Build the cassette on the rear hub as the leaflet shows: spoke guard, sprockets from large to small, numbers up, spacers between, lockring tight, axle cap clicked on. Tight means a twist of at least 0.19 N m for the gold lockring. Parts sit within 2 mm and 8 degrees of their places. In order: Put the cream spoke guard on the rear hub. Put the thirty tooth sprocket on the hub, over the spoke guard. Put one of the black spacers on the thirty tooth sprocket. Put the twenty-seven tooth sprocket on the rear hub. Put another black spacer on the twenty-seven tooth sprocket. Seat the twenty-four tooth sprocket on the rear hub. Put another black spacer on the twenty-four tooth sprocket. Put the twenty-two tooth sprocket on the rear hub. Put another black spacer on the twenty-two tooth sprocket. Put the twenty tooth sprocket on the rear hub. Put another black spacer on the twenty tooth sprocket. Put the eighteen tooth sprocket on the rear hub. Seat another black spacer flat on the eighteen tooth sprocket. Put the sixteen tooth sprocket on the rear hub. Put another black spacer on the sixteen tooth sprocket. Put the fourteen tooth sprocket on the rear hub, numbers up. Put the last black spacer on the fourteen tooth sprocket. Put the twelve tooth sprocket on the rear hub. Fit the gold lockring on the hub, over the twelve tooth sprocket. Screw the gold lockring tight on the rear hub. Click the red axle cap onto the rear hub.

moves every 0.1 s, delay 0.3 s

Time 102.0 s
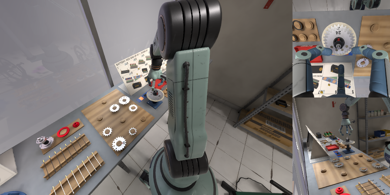C548 R512623387500600500404500471065t500463639i537521643m463521643e519517312

R445504502t500498500
R446508502500499501500m499500500
R447515502
R450522502
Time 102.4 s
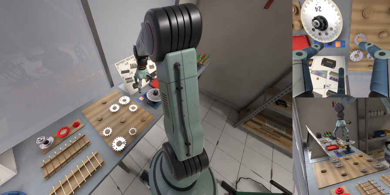C548 R489623388500600500404500471101t500442646i551529646m450529646e512520314

R459533502
R468542502
R475548501
R480549501501499501500
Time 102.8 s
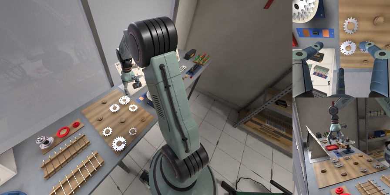C548 R466629389500600500405500470102t500441647i551529646m449529646e502527320

R487540501
R495528500
R499515500
hold
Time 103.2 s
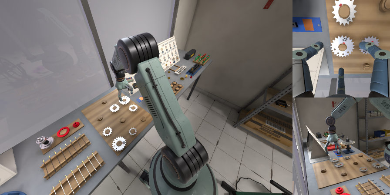C548 R454649389500600500405500469102t500441647i551529646m449529646e493537328

R500500500500500500500
hold
R501501500
R501507500
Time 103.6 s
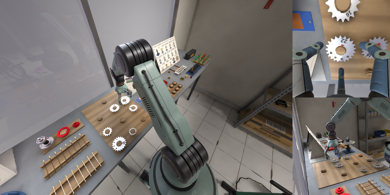C548 R453657389500600500405500469102t500441647i551529646m449529646e490541331

R501513501
R500516501
R500515501
R500509500
hold
